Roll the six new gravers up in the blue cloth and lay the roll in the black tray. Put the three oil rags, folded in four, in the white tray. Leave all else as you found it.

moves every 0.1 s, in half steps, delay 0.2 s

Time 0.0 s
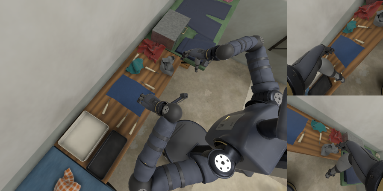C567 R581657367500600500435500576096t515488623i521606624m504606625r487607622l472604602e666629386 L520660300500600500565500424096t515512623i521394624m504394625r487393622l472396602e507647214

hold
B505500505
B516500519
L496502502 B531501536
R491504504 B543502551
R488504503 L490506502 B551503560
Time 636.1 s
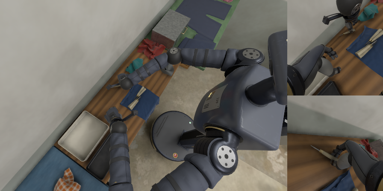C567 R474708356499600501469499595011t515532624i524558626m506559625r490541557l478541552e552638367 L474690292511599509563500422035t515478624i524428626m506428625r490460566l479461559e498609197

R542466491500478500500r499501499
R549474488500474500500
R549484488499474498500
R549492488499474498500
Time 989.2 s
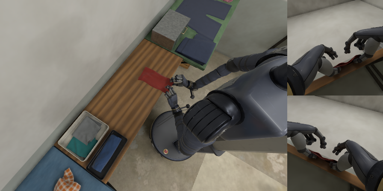C567 R566710363402517506483402501030t515526624i523571625m507570625r490540565l479539559e657660371 L557710348450518585509598485031t515475624i524429625m506429625r490460565l479461559e568671249

R500504500499500498500t500503499i500498499m500498499l500500499 L499504498t500497500i500504500m500504500
R500504500t500502500i500497500m500497500l500500499 L500504500499500498500i500504500m500504500
R502504499499500498500t500501500i500499500m500499500 L500504500t500497500i500504500m500504500
R502504499t500507498i500496499m500496499r500500498l501500499 L502504499497500499500i500504500m500504500
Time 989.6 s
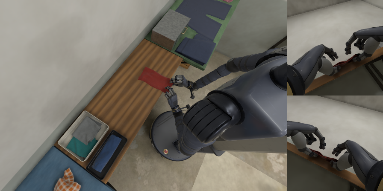C567 R567711363402519506481402501022t515529624i523566625m507566625r490540566l478539560e657660371 L557711348450519585510598484023t515472624i524434625m506434625r490460566l478461560e568671249

R502504499t500503500i500496500m500495500r500500499l501500500 L500504500t500493500i500504500m500504500
R500504500501500497500r500500501 L499504498t500497500i500504500m500504500
R500504500t500500502m500497501r500500501l500500501 L499504498t500497500i500504500m500504500
Rt500502501i500496500m500495500 Lt500497500i500504500m500504500
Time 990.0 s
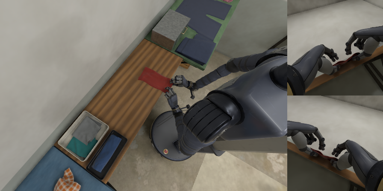C567 R567712363402520506480402501014t515533623i523562625m507561625r490540565l479539559e658660371 L558712348450520584510598483014t515468624i524439625m506439625r490460566l478461560e569671249

R500502500t500504500i500496500m500495500 L500502500i500504500m500504500
R500502500t500506500i500496500m500495500 L500502500497500499500t500497500i500504500m500504500
Ri500496500m500495500 Lt500497500i500505500m500504500
Rt500505500i500496500m500495500 L499500498500500500500t500497500i500505500m500504500
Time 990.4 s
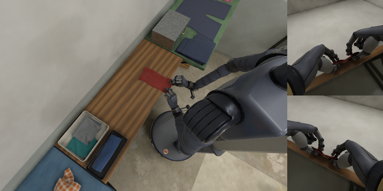C567 R567713363402521506479402501007t515535624i523558625m507556625r490540566l479539560e657660371 L557712348450520584511598483006t515465624i524444625m506444625r490460566l478461560e569671249

Rt500505500i500495500m500495500 Lt499496500i500505500m500505500
Rt500506500i500495500m500494500 Li500505499m500505500
Rt500508499i500494499 Lt500494500i500506499m500506500
Rt500504499i500494499 Lt500494499i499504499m500503499
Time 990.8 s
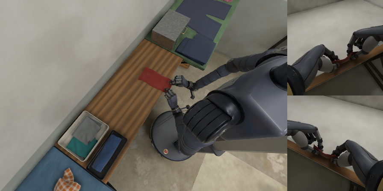C567 R567713363402521506479402501000t515538625i524554626m507552627r490540566l479539560e657660371 L557713348450521584511598482001t515464625i524448626m506448626r490460566l478461560e569670249

Rt500511496i499495498m499493496 Lt501485495i497508497m500507496r500500498l501499498
Rt501520493i497492497m498489494r500500497l500501498 Lt502475491i496512495m499512493r500500497
Rt502528489i496490495m497486492l501500497 Lt502473489i495514494m498514492r500500497l501499497
Rt503528489i497489495r500500497l501500497 Li495513494r500500497
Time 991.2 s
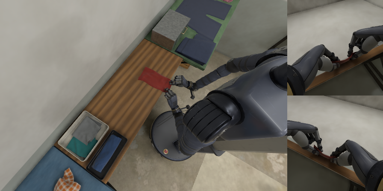C567 R567713363402521506479402501000t515537626i524550626m507550627r490540566l479539560e657660371 L557713348450521584511598482000t516464625i524450626m507449627r490460565l479461559e569671249

Rr500500497l501501497 Lm496513493r500500497l500500498
Rr500500497l501500498 Li498514494r500500497l500500498
Rr500500497l500500498 Lr500500497l500500498
Rr500500497l500500498 Lr500500497l500499498
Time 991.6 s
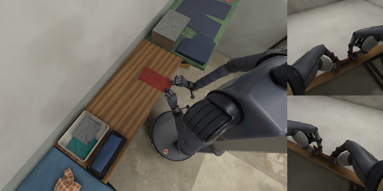C567 R567713363402521506479402501000t516538626i525550625m509550627r490540562l479540556e657660371 L557713348450521584511598482000t516463625i524450626m509449627r490460561l479460556e569671249

Rl500500498 Ll500499498
Rr500501497l500501498 Lr500499498l500499498
R498490501499500498500l500501498 L499490503497500499500l500499498
R494470502499500492500 L495470504494500496500
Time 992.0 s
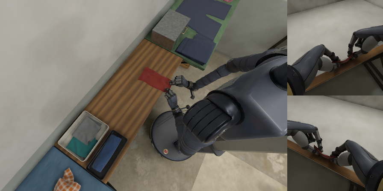C567 R567713363402521506479402501000t516538626i525550625m509550627r490540559l479540553e657660371 L557713348450521584511598482000t517464626i526451625m509449627r490460558l479459553e569671249

R489452505499500487500r499501499l500501499 L491452504491500493500r499499499
R485438506500500485500e540454548 L487440506488500492500
R483436507500500485500r500502499e537452545 L483436507486500493500r500499499
R484442509499500487500 L482440510489500494500r500498499
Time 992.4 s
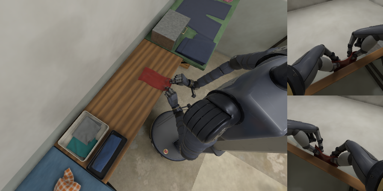C567 R565705364404528506472404502000t516538626i525550625m509550627r490541557l478541551e665653379 L556705349451528583515596477000t517464626i526451625m509449627r490459557l478459551e570667239

R482446510497500488500 L481446511489502494500
R481446511497500488500 L479448511489504494500
R479446511497502488500 L477448512491506493500
R476448510497502488500 L472448512491508493500
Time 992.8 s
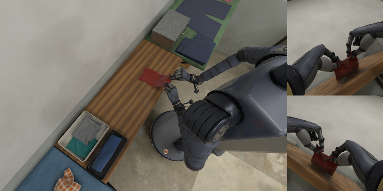C567 R561693366408538506462407503000t516538626i525550625m509550627r490543556l478541551e671645385 L552693351454538580519592467000t517464626i526451625m509449627r490457556l478458551e573663231

R474450511495504489500e507478517 L471450513491510495500
R473452514496504491500 L468450516491510495500
R473454514496504491500 L468452516491512495500
R473452514496506491500 L468454516493512494500
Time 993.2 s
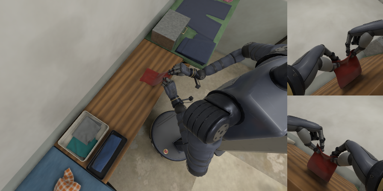C567 R556682368412546507454411507000t516538626i525550625m509550627r490543556l478541551e674640388 L546682354461546580521589459000t517464626i526451625m509449627r490457556l478458551e573662228

R474454511494508492500 L467454514493512494500
R473456509494510492500 L465454515491512495500
R473456509495512493500 L463456516492514497500
R471454508495514493500 L461456517494514496500
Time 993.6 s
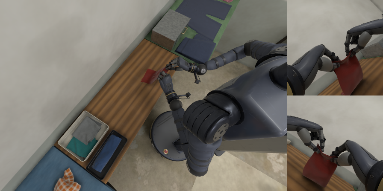C567 R550672371416553509448415512000t516539626i525550625m509550627r490543556l478541551e674640389 L539671357471553580521585451000t517464626i526451625m509450627r490457556l478458551e575663230

R468454507496518495500 L460456517494516496500
R467456505494520496500 L457456516494520496500
R465458504493522494500 L457456516494520496500i494512495e432524534
R465460504493524494500 L455458517494520496500e398520526
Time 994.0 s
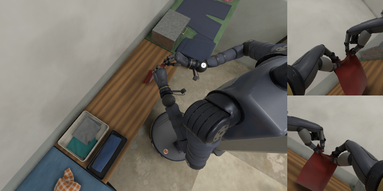C567 R544662373419557517447418522000t516539626i525550625m509550627r490543556l478541551e668641390 L531662361482558580516582445000t517464626i526451625m509450626r490457556l478458551e570667238

R467462503494524496500 L455464517494522496500e376514520
R467466503495524498500 L456466519494522496500e377504522
R469468504495524498500 L460468519494522496500e384494524
R473472507495524498500 L463472520495522498500e390484523
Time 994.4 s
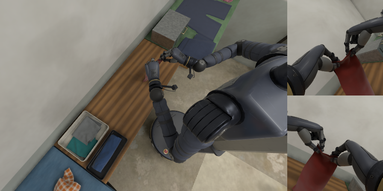C567 R536653374425561527449422535000t516539626i525550625m509550627r490543556l478541551e655644391 L521653365497562579509578439000t516464626i524451625m508450626r490457556l478458551e545670243

R473476507493526499500 L464476522495524498500e395476523
R471476508493528499500 L465476524495524498500e395468525
R468478507494528501500 L463478527495526498500e402464531
R468478507494530501500 L462480529495528498500
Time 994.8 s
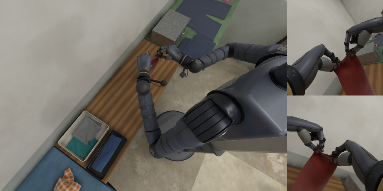C567 R530647376433563538456424548000t516539626i525550625m509550627r490543556l478541551e640647387 L513647370512565575499575434000t516464626i524451625m508450626r490457556l478458551e521665249

R471480508492532501500e425508471 L465478530495528498500
R473482509494530502500 L467480529495528498500
R475484508494528502500 L471482528495526498500
R479486507494526502500 L476484525497522497500
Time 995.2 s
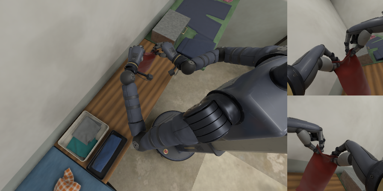C567 R523643379442565549469427561000t516539626i525550625m509550627r490543556l478541551e624649381 L506643376528568568486573433000t516464626i524451625m508450626r490457556l478458551e505657259

R483488505496520502500 L481488521497518499500
R488492503499514503500 L487492514498514501500
R494494501499510503500 L493494509498508501500
R498498501
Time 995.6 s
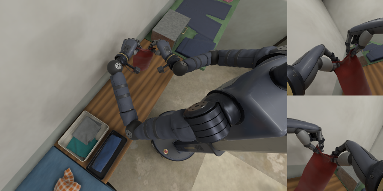C567 R519640380451566556483429568000t516539626i525550625m509550627r490543556l478541551e614650375 L501640381540569560476571434000t516464626i524451625m508450626r490457556l478458551e499653269

R500498500
L500500500500500500500
L500500500
hold
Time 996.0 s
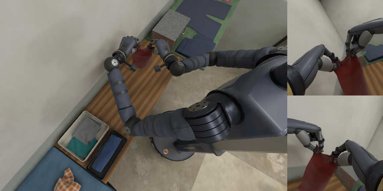C567 R519640381452566557484429569000t516539626i525550625m509550627r490543556l478541551e613650374 L500639381541570559475571434000t516464626i524451625m508450626r490457556l478458551e498653271

hold
hold
hold
hold
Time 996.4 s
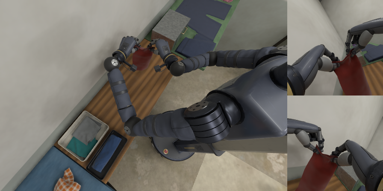C567 R519640381452566557484429569000t516539626i525550625m509550627r490543556l478541551e613650374 L500639381541570559475571434000t516464626i524451625m508450626r490457556l478458551e498653271

hold
hold
hold
hold
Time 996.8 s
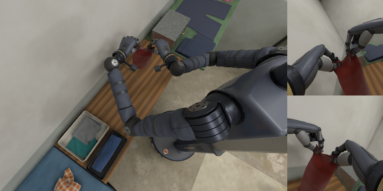C567 R519640381452566557484429569000t516539626i525550625m509550627r490543556l478541551e613650374 L500639381541570559475571434000t516464626i524451625m508450626r490457556l478458551e499653271

hold
hold
hold
hold
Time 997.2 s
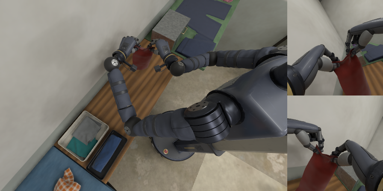C567 R519640381452566557484429569000t516539626i525550625m509550627r490543556l478541551e613650374 L500639381541570559475571434000t516464626i524451625m508450626r490457556l478458551e499653271

hold
hold
hold
hold
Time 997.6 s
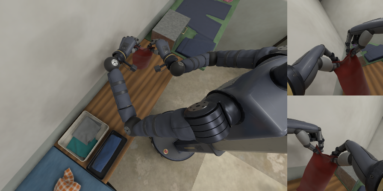C567 R519640381452566557484429569000t516539626i525550625m509550627r490543556l478541551e613650374 L500639381541570559475571434000t516464626i524451625m508450626r490457556l478458551e498653270

hold
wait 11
B500500507
B500500521
R499500498 L498500496 B500500537
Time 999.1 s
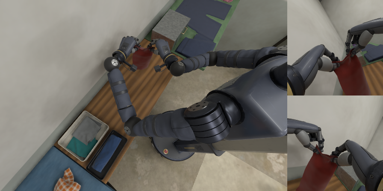C567 R518640380451566557484429569000t516539626i525550625m509550627r490543556l478541551e613650374 L500639381541570559475571434000t516464626i524451625m508450626r490457556l478458551e499653270

B500500551
R498500494 L496500495 B500500561
R498498494 B500500567
B500500568
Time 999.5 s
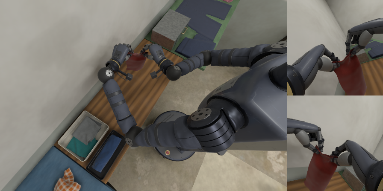C567 R504640365444566549474429566000t516539626i525550625m509550627r490543556l478541551e599650373 L486640363532570564485571431000t516464626i524451625m508450626r490457556l478458551e502653253

B500500567
B500500562
R501500502 B500500553
B500500540
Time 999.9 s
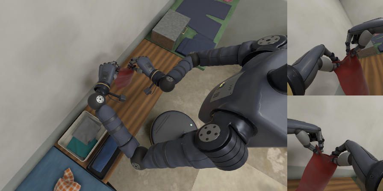C567 R489639342435566537461429559000t516539626i525550625m509550627r490543556l478541551e580650369 L472639336518570570500571429000t516464626i524451625m508450626r490457556l478458551e510653232

R502500504 B500500525
L502500506 B500500511
R502500506 B503500508
B508500517
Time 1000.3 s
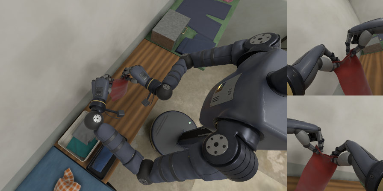C567 R485640331432566531456429555000t516539626i525550625m509550627r490543556l478541551e573650366 L468639324512569571506571430000t516464626i524451625m508450626r490457556l478458551e514653223

B514500531
R496502495 B519501544
L494502496 B523501555
B527502562
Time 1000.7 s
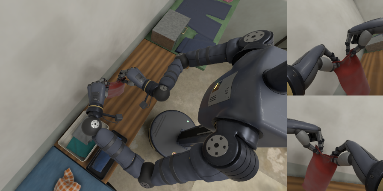C567 R476639323429566524451429551000t516539626i525550625m509550627r490543556l478541551e561650366 L460639314505570572512571430000t516464626i524451625m508450626r490457556l478458551e515653218

L501500497 B529502567
B531502570
R499500498 B531502572
B531502572
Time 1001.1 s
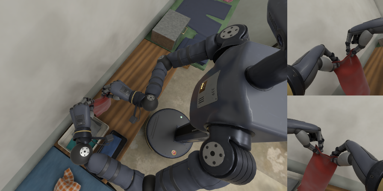C567 R459640300426566509442429540000t516539626i525550625m509550627r490543556l478541551e533650359 L445639288491570571526571434000t516464626i524451625m508451626r490457556l478458551e519653205

B529502568
L502498499 B526502561
B523501552
R503498503 B518501541
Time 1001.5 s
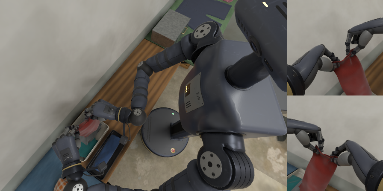C567 R447640273426567494434429527000t516539626i525550625m509550627r490543556l478541551e507650347 L436640258476570568540571441000t516464625i524451625m508451626r490457556l478458551e526653193

L502498504 B513501530
L502498504 B507501517
R502498506 L502498506
hold
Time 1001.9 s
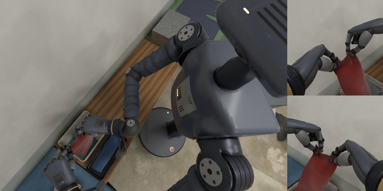C567 R443640260427567487432429520000t516539626i525550625m509550627r490543556l478541551e496650339 L433640245469570565545571445000t516464625i524451625m508451626r490457556l478458551e529653189

R503498503
hold
hold
hold
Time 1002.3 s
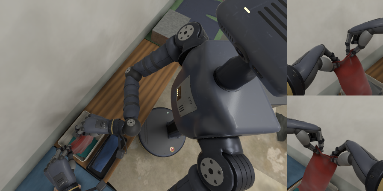C567 R443639261426566486432429521000t516539626i525550625m509550627r490543556l478541551e496650340 L434639246469570565545571445000t516464625i524451625m508451626r490457556l478458551e529653189

hold
hold
hold
hold
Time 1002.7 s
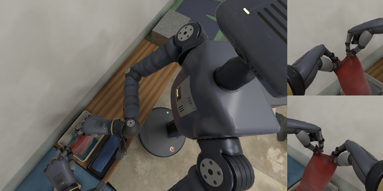C567 R443640261427566486432429520000t516539626i525550625m509550627r490543556l478541551e496650340 L434639245469570565545571445000t516464625i524451625m508451626r490457556l478458551e529653189

hold
hold
hold
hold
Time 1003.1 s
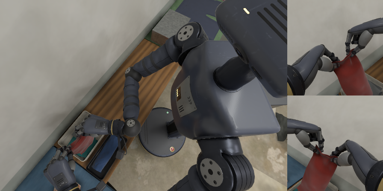C567 R443640261427566486432429520000t516539626i525550625m509550627r490543556l478541551e496650340 L434639245469570565545571445000t516464625i524451625m508451626r490457556l478458551e529653189

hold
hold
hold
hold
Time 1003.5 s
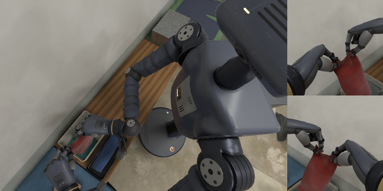C567 R443640261427566486432429520000t516539626i525550625m509550627r490543556l478541551e496650340 L434639245469570565545571445000t516464625i524451625m508451626r490457556l478458551e529653189

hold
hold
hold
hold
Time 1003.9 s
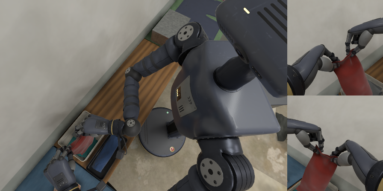C567 R443640261427566486432429520000t516539626i525550625m509550627r490543556l478541551e496650340 L434639245469570565545571445000t516464625i524451625m508451626r490457556l478458551e529653189

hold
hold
R500512504 L499512503
R499524507 L498524505
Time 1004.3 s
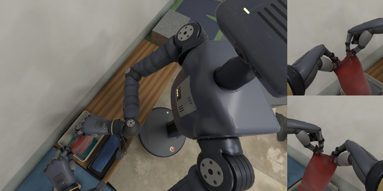C567 R443640261427566486432429520000t516539626i525550625m509550627r490543556l478541551e496650340 L434639245469570565545571445000t516464625i524451625m508451626r490457556l478458551e529653189

R498532510499500498500 L497532508499502498500
R495534513 L493534509497502499500
R490532513499502498500 L489532511497500499500
R488528512498502496500 L487528510497500499500
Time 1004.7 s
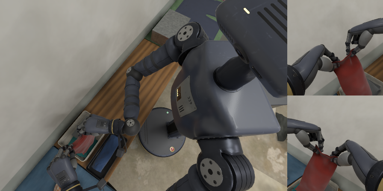C567 R442647263427567486432430521000t516539626i525550625m509550627r490543556l478541551e498652343 L432647247471570565545570444000t516464625i524451625m508451626r490457556l478458551e529655191

R483524512498500496500 L482526510497500497500
R478522514500500496500 L480522513497500497500
R477520517499500494500 L476520515495500498500
R477520517 L476520515
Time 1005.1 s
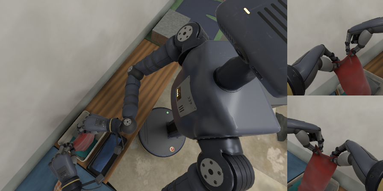C567 R438652265429569487430432522000t516539626i525550625m509550627r490543556l478541551e499653345 L429652249472572563546568443000t516464625i524451625m508451626r490457556l478458551e526655194

R477520517498500496500e494496518 L476518515497498497500
R478518516e494494518 L476518515
R478518514499500498500 L478518514497500499500
R478518514498500496500 L478518514497500499500
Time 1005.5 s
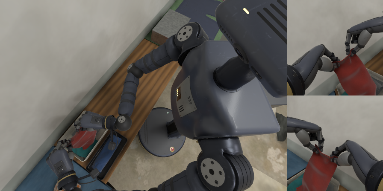C567 R433657269431571486428434522000t516539626i525550625m509551627r490543556l478541551e498652349 L424657253473574561547566441000t516464625i524451625m508451626r490457556l478458551e521655198

R478518516 L478520514
R477520517499498498500 L478520514497500499500
R476520515499498498500 L478520514497500497500
R478520514499500498500 L476520515
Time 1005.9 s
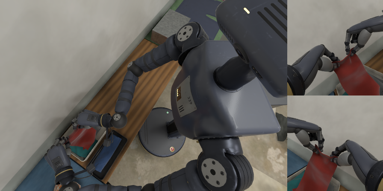C567 R428661272432572485427436522000t516539626i525550625m509551627r490543556l478541551e498652352 L419661256474575560548564440000t516464625i524451625m508451626r490457556l478458551e517654202

R478520516499500498500 L478520514497500499500
R478520516498500496500 L480522513
R480522513 L480522513497500499500
R481524512499500498500 L479522511
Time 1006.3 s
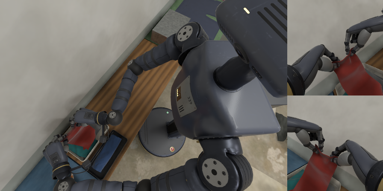C567 R423666275434573484425438523000t516539626i525550625m509551627r490543556l478541551e498652354 L414666259475577559549563439000t516464625i524451625m508451626r490457556l478458551e512652206

R481526512499500498500 L479524511497498499500
R481530512498500496500 L481530512497498497500
R483532512498500496500 L483532512497500497500
R485532511498500496500 L484532509
